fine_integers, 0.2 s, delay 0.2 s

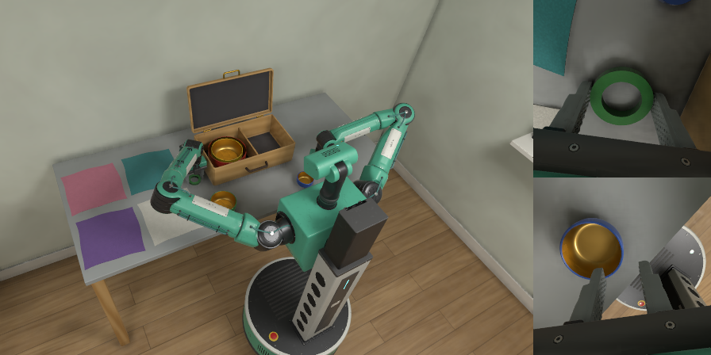R 330 -190 906, 1 1 -100, -70 -71 -1, 35. L 606 320 812, 0 0 -100, 1 -100 0, 63. Base. Camera -589 790 2293, 53 -40 -75, -50 -86 11
32974,-18961,90609,-28959,11866,-122,3523,60553,31953,81203,-31415,-85,-37,6258,0,0,0

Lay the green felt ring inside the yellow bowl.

32981,-18959,90604,-28956,11865,-120,3523,60542,31962,81203,-31405,-83,-75,5870,0,0,0
